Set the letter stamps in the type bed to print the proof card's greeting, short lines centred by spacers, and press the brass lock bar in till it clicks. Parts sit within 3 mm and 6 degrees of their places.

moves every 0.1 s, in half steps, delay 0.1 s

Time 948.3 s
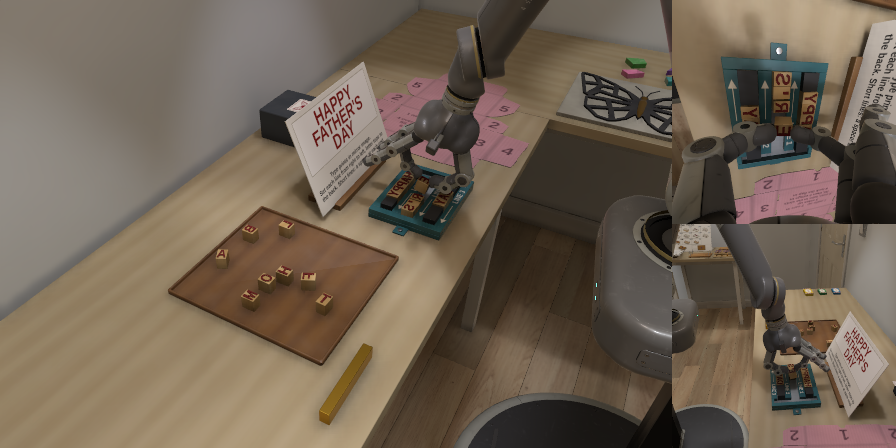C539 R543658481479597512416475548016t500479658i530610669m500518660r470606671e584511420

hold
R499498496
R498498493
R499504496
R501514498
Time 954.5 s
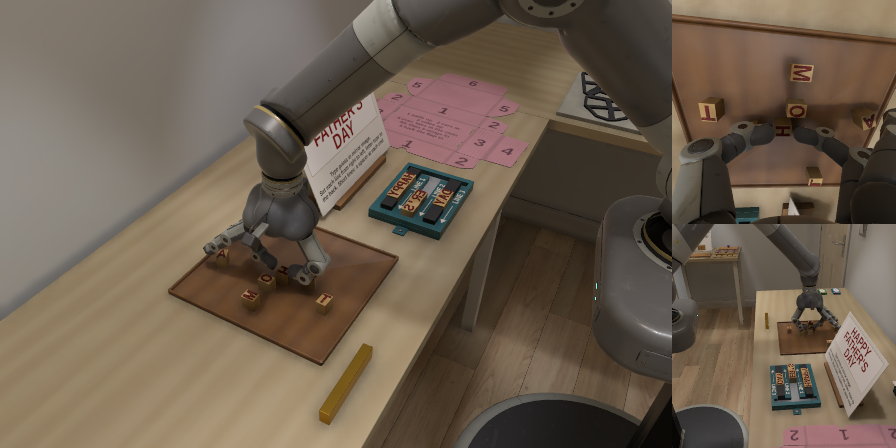C539 R478665425495600503412494547021t500477657i530625657m500522660r470621660e548532387

Rt500503501m500495500
Rt500499500i500499501m500498499
Rt500500499i500494505m500496497r500501499
Ri500493506r500498502
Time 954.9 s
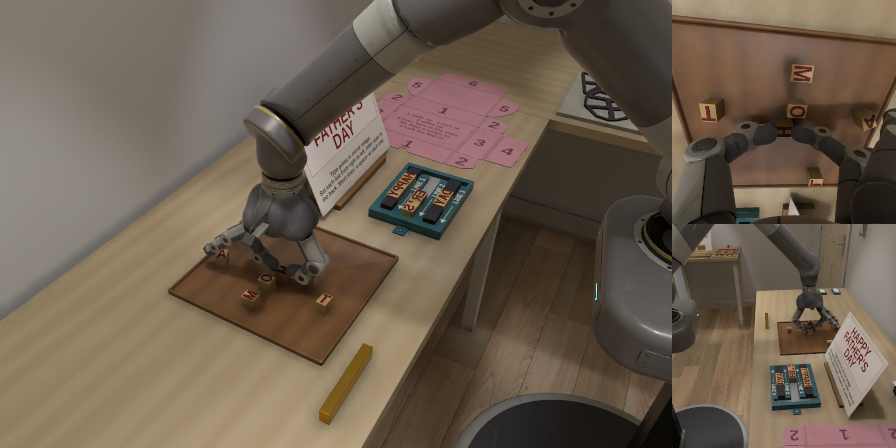C539 R478665425495600503412494547017t500479658i530624657m500519661r470620661e548533387

R501504503t500502500i500492506m500495498r500496503
Rt500502500i500492506r500496503
R501500503i500492506
R501488503i500492505r500496503
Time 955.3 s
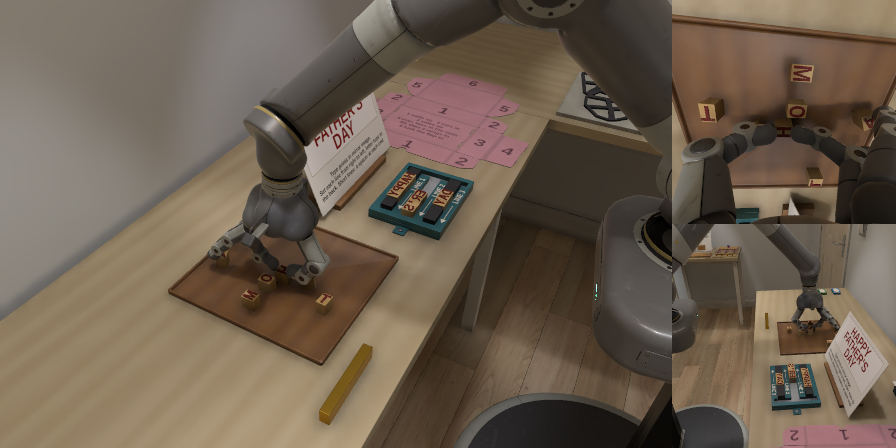C539 R478666426495600503412494547017t500479657i530614665m500519660r470616665e548533387

R501472503i500493504r500496503
R504450501
R508438502i500498501m500497499
R529446509i500501500
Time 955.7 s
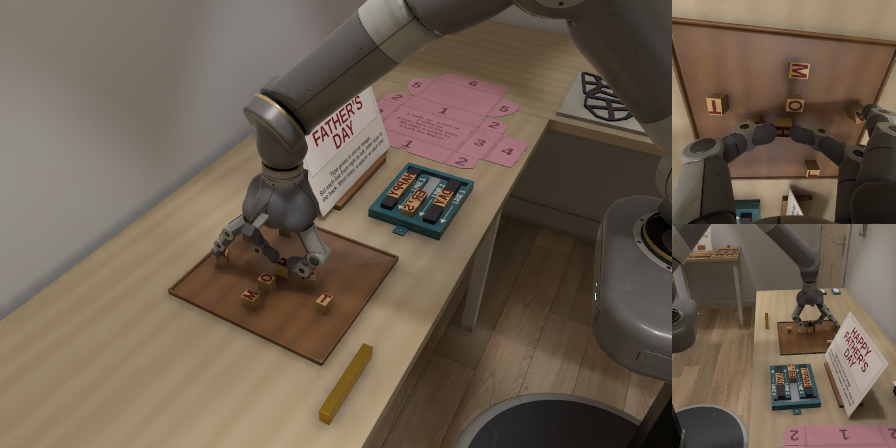C539 R478658426494600503412493547016t500478658i530606670m500518660r470612667e553527387

R555462519499500502500i500502499r500501499
R586478534501500504500i500503499
R611492546503500503500i500502499
R619500555503502503500r500499500
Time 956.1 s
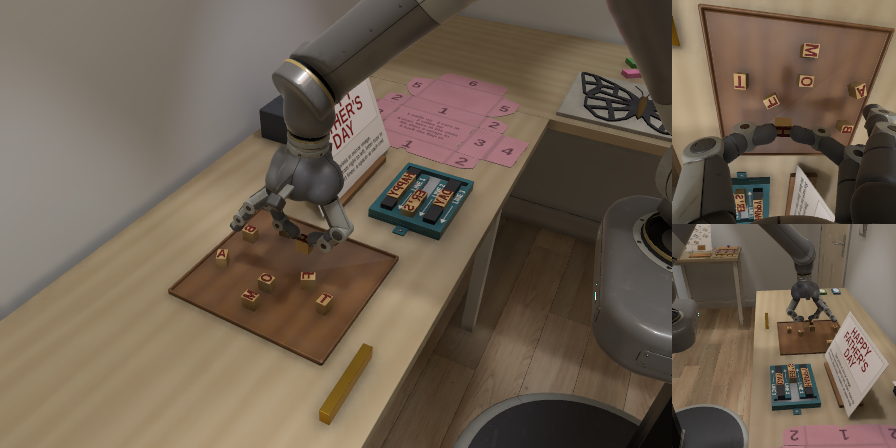C539 R490651430492600504412491547016t500478658i530609669m500518660r470612667e562520389

R615502560503502505500
R608502568503500505500
R601500572503500503500
R591500577503502503500
